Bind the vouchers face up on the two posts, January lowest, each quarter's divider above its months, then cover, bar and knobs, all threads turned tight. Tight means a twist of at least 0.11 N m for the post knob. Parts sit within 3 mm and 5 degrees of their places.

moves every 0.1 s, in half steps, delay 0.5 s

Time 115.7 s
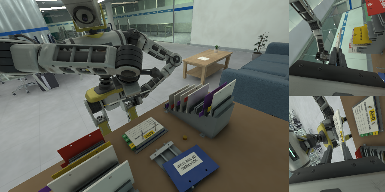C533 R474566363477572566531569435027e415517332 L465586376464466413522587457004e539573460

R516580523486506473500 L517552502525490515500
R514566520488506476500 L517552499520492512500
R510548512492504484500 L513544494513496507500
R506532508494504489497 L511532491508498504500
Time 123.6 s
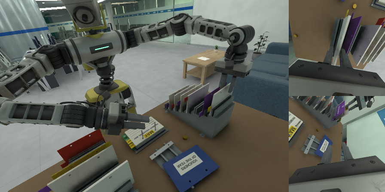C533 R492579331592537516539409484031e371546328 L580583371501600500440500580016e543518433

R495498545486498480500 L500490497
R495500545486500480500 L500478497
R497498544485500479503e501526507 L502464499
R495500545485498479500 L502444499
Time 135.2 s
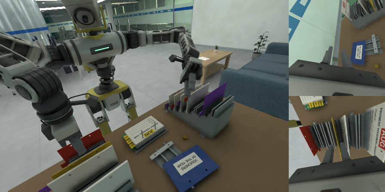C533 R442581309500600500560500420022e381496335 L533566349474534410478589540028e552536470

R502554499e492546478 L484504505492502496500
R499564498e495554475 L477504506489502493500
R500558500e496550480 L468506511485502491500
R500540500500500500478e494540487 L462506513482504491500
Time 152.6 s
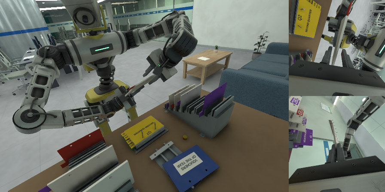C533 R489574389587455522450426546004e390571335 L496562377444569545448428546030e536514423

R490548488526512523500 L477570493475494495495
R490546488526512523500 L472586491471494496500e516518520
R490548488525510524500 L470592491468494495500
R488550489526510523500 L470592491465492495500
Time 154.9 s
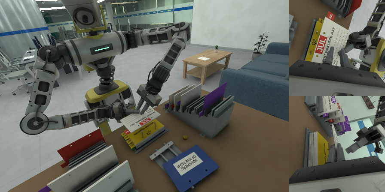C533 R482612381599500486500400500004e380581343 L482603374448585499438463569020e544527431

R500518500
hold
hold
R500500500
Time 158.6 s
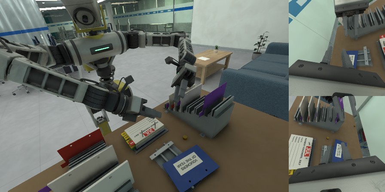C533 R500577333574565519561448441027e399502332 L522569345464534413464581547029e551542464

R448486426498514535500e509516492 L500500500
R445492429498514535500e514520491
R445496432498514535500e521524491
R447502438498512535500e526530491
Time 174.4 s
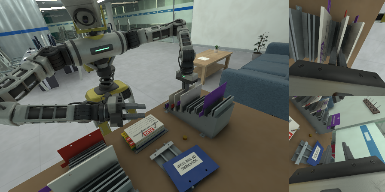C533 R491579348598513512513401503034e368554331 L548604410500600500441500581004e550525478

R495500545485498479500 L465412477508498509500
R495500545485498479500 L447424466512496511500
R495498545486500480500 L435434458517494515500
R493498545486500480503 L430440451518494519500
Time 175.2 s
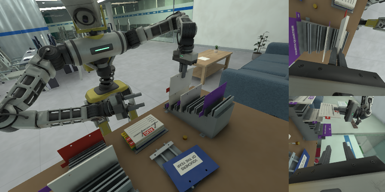C533 R489578368598484514480405525039e370568336 L537573403492599509439488578004e549514470

R494500546486498480500 L439482454523490525500e477504421
R494498543486498480497 L442484454525490524500
R497496538486500480500 L442486454525492524500
R504488530489500483489 L442488457523492522500
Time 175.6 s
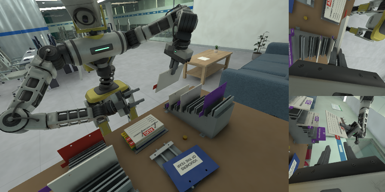C533 R488578378594470517465413535043e373574339 L521563391474593525439464570004e546508449

R513480513491500489500 L445496467519492520500
R519474498495500494495 L450504479515492516500
R518478490 L462512495508496509500
R511486491 L477516506503498503500
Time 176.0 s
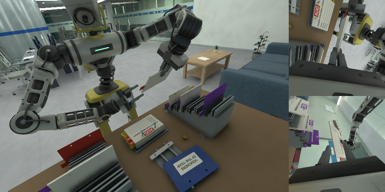C533 R486577387588457522452424543040e378579342 L508560381455581539443441557004e540510432

R505492496 L489512506
L497504503
hold
R500500500500500500476
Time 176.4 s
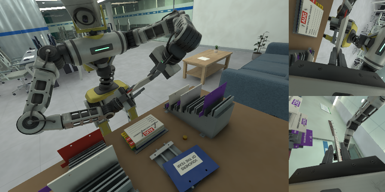C533 R490573388585453524448428546024e382580342 L497560376445570545448429547004e536515423

hold
hold
R500500500
L502500499500500500526
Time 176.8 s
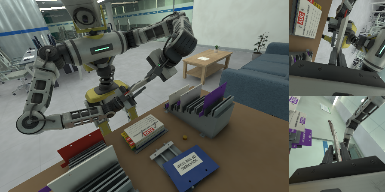C533 R490572388585453524448428546024e382579341 L496562377444570545448428547004e537516423

hold
L500500500
hold
R498502501
R494510505504500502500
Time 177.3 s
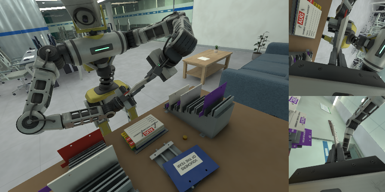C533 R490572388585453524448428546004e382579341 L496562377444570545448428547004e537516423

R486520509507502505500e491506505
R477534513510504510500
R471548516516506513500 L500502500
R475552507521508519500 L494512499496500501500
R482552497523510522500 L490526498492498499497e506500511
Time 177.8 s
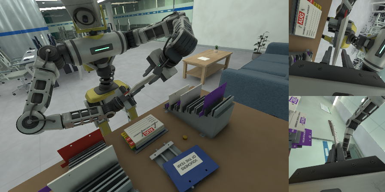C533 R490572388585453524448428546004e382580342 L496562377444570545448428547030e537516423

R488550492526510523500 L485544497485498497500e510504512
R491548489526510523500 L481562495479496496500e515512519
R490548488526510523500 L475578495473494496500
R488548489526512523500 L472590491468492495495
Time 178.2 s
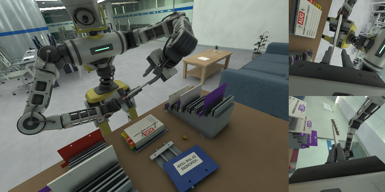C533 R485581391590459516456419540004e376584346 L496562377444570545448429547030e537516424

R488548489526512523500 L470594491465492495500
R490550488525510521500 L470590491467494494500
R493552485521508519500 L472578491471494496500
R499552483518508516500 L477566493475494497500e505518506
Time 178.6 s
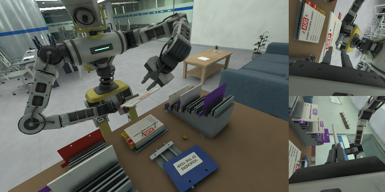C533 R482592389597474502474407525004e370586351 L492573376445576534446436554027e540519427

R503544485512506511500 L485548494482496497500
R504532489505502506500 L491532495487498497497
R502516493503500503500 L493516498
hold
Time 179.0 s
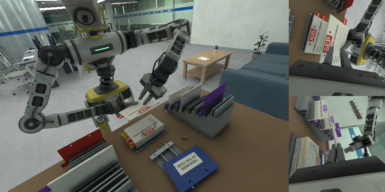C533 R480603386599491491492401508004e366588355 L485593374447584511440454566022e543526431

hold
hold
hold
hold
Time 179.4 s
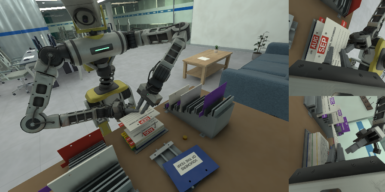C533 R480612383599500487500400500004e367589355 L482603373448585500438463569019e544528431

hold
R511502488e512498493
R519504479500502500500e518498490
R518508481
R511514486
R507516492
R503518497
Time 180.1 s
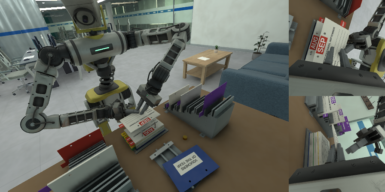C533 R481612382599500487500400500004e367589355 L482603373448585499438463569019e544528431

R500518500
R498518501
R498512501
hold
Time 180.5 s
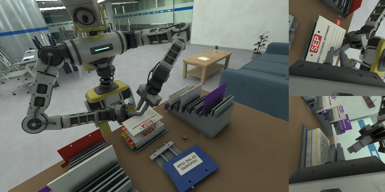C533 R484614378599500486500400500004e370589354 L482603373448586499438463569019e544528431

hold
R500498500500500500510 L504498499497500500500
R500498500499500498515 L507496497494500499500
R500500500 L509494492490500498500
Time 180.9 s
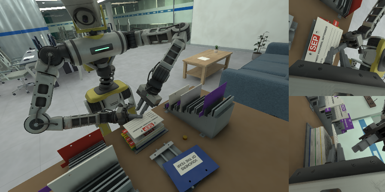C533 R484618378599500486500400500004e371590355 L482603373448586499438463569019e544528431

R500500503500500500500 L511492491489502496500
R493500511 L515490490486504496500
R483498524 L520486486483504495503
R467496539501500502500 L521484485479502494500
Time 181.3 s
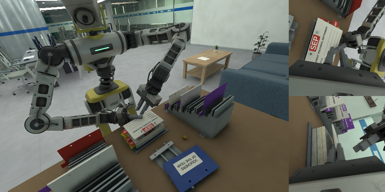C533 R484618378599500486500400500020e371590355 L482603373448586498438464570019e544527432

R458492544505498506500 L523482484477504493500
R466486522513494516500 L525482483477504493500
R478480495519490523500 L525482483477504493500
R484478480521488526500e478450454 L523482481477504493500
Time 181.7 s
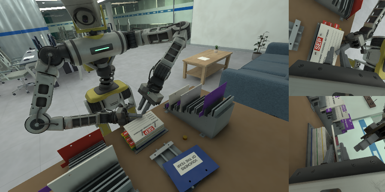C533 R483618380599500486500400500020e370591356 L485601371451586491438472574019e545526435

R484480480523486528503e492438439 L526480481477504493500
R483482483523486528500e505428434 L525480483477504493500
R482486484523488528500e513420433 L525480483477504493503
R479492484523488528500e516414438 L525480483477504493500
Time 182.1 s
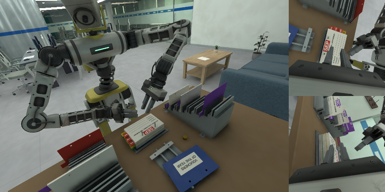C533 R476616386599509489508401493019e362587355 L490597367455586477439489579022e547524440

R479494484523488528504e518410446 L525480483477504493500
R479492484521488529500e522406454 L525480483477504493500
R479492484521488529500e527402460 L525480483477504493500
R479492484523488528500e532398466 L523480484478504495500
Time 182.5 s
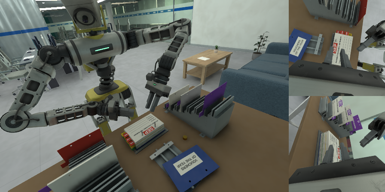C533 R472611382595530502530407479022e362572341 L496592363458583463442507581022e549524446

R479490484523488528504e538394474 L525480483478504495500
R481490482523488528500e539396481 L525480483477504493500
R481490482520488528503 L523480484477504493500
R484492487514490520500 L517486489483502495500
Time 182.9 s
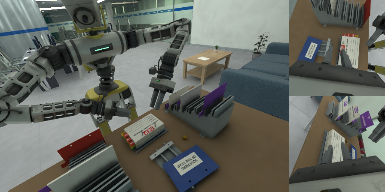C533 R467610379586548518551420468026e366551330 L501588359461577450445524580025e550524451

R491496492510494512500 L512490493489500496500
R492496493508496509500 L508490494490502498500
R493494495508496509500 L508492494492502499500
R495494497508496509500e500490503 L509494495493502498500
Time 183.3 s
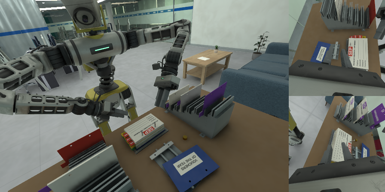C533 R462608375572560534569439461034e374529326 L507583356462569438449541576025e551526455

R489496493507494512500 L511492494490502498503
R480492485513492523500e487486503 L517484489483502495500
R476486483518492529503e490486503 L521478485479502494500
R473484483518496532500e495486504 L523478484477504493500
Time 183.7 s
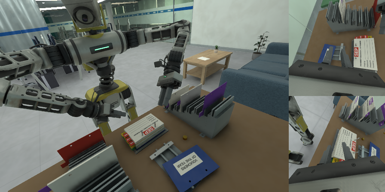C533 R459606373564564542577450460033e377522326 L509581354463564433452549573025e551527457

R473482483515498534500e498482504 L523480484477504493500
R475480485508504535500e499476506 L523478484477504493500
R475480485499510534493e501468507 L521478485477504493500
R477482488491514530500e503460510 L521480488479504494500
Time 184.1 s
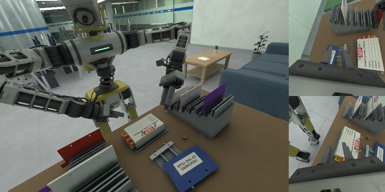C533 R456605371553568551585464461034e375520327 L512578352464558427454557568028e552529460

R481484490484518528497e504458512 L520482489482504494500
R481486487479520525500e504454515 L515486490485502497500
R476490483478522520500e501456517 L512488493487502497500
R468494477478522520500e487470516 L508492494490502498500
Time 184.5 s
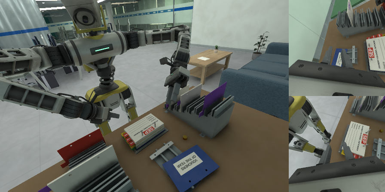C533 R451601368535575556590490457036e375514328 L517573348464546419460571558028e552535463

R459498469476522522497e473488511 L505494496
R450500461476522522500e461502509 L503498497497500500500
R442504457478522520500e452512508
R435508452478522520500e445520509 L500500500
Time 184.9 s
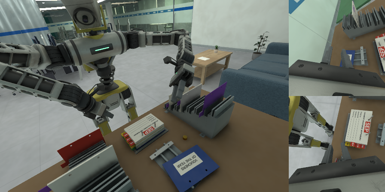C533 R446597364526587542584501446026e375505332 L521570346464537414463579549028e552541464

R434508450478520520500e445530509
R438508452480516519500e449534508
R446508459484514515500e456532510
R456508468489510512500e464530509
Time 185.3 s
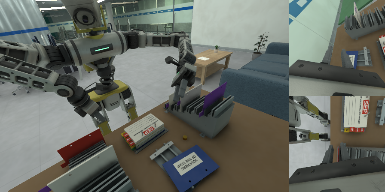C533 R436597357517596522574503432023e366504334 L522569345463534413465581546028e551542464

R470506478491508508500e472526507
R486504489e487514503
Re500504500
hold
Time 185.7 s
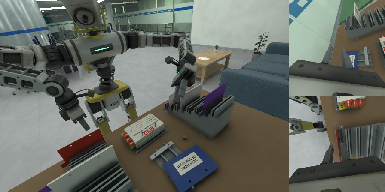C533 R422599347505600505563501422023e355511336 L522569345463534413465581546028e551542464

R500498500
hold
hold
R500516500500500503500e507512492 L496500501499500498500
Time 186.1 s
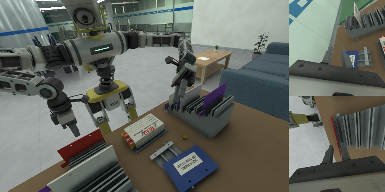C533 R417600343501600500559500419023e351515337 L522569345463534413465581546028e551542464

R500534500e506526488 L491502505495500497503
R498554501e511536486 L487504506491500495500
R498564501e511542486 L481504508489502493500
R500556500e507542489 L476504512485502491500
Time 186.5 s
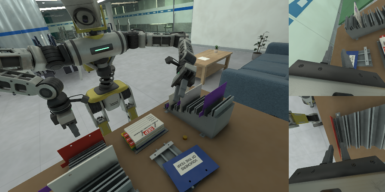C533 R417599343500600500559500419023e351515337 L522569345464534413465581546028e551542464

R500540500502500499477e506534495 L470504514481500490500
R500520500e497520500 L464506516480500488500
R500502500e494510502 L463504517479502486503
Re497508503 L461506519477502488500
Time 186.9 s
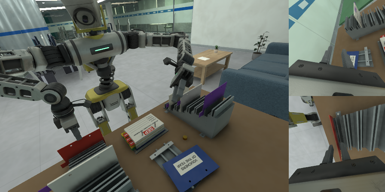C533 R417608343499600500559500419023e353522334 L520569346464530412467585542031e551543466

L461506519477502488500
R500498500 L461504519477502488500
R500492500e495506504 L460504517479500486500
R500482500e485508507 L460506517477500485500
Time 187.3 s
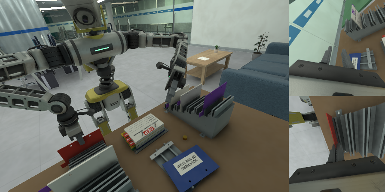C533 R417615343499600500559501419001e353527333 L513570350466521408475592530033e551544468

R500472500e482510510 L461506519476502486503
R500454500 L461506519477502488500
R501434502 L461504519477502488500
R507416505501500502500 L461506519479502486500
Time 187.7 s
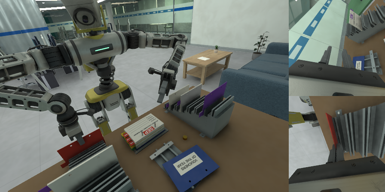C533 R417615343499600500559501419001e352528334 L505571354466508406485598513034e551547469

R514408511503500503500 L461506519479502486500
R530412524509502505500 L461506519477502488500
R547422536515504509500e561450474 L460506520477502488503
R563430539519506510500e581444470 L462506520479500486500
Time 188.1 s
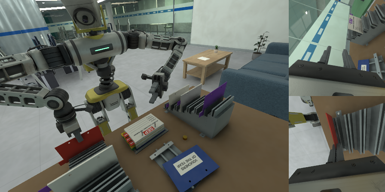C533 R417607343500600500559500419001e348528336 L496573358466495406495600496037e549552468

R570436536523508512500e592452474 L462506520479500486500
R576442531527508514500e599462479 L461506522476502486500e490522482
R580448525530508514500 L460506520476502486500
R583456520530508514500 L461508519479502486500
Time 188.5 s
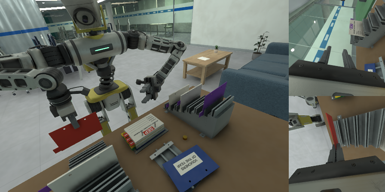C533 R421587347497600505558506419001e355520334 L487574362463482409505598479037e548558466

R584462512530510514500 L461508522479502486503
R583466507531510516500 L461506522477502488500
R582468503531508516500 L461506519477500488497
R582468503530508514500 L464502513480500488500
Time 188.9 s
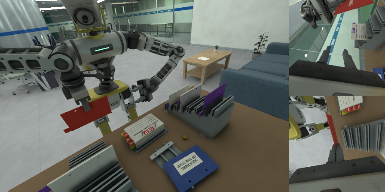C533 R437573354488597523552526419001e376511329 L479575367460470413515591462040e545564462

R579472503529510513500 L471496508483502488488
R567482510526510513500 L483484495487502490500
R551492515519508510500e561516518 L498476481492500496495
R528506519511504507500e533508512 L504478479496500498500
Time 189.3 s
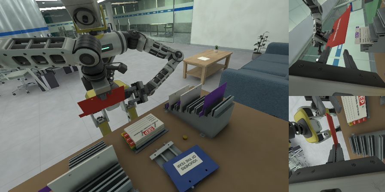C533 R456565357478586546542551425001e398512329 L470577371456460420523581447043e542570459

R507514518504502502500 L504486486
R499510511 L502492493
hold
hold
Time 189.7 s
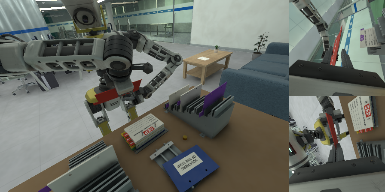C533 R472560358474572564531569435001e416517332 L465574372453454425529572437023e541571456

L500500500500500500476
hold
hold
hold
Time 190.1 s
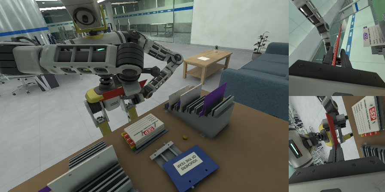C533 R474561361473569567529572437001e417518333 L465572369452454425529572437023e541570455

R500502500500500500529
hold
R500500500
hold
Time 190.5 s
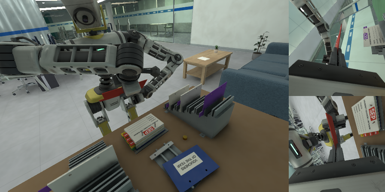C533 R474561361473570567529572437001e417518332 L466572369452454425529572437001e541570455

L500502503
L496510508504500502500
L495520517507498505500
L495536525512494508500e494514518
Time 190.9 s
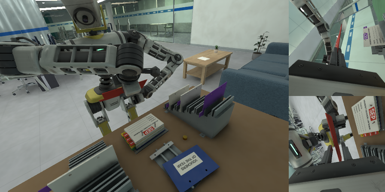C533 R474562361473570567529572437030e417518332 L465572369452454425529572437001e541570455

R500502500 L494548531519492510500
R501512504499500496500 L500552526524492514500
R505526509497502493497 L508552516527490517500
R507544512494504487500 L512550508529490517500
R511562517490504482500 L513548507531490519500
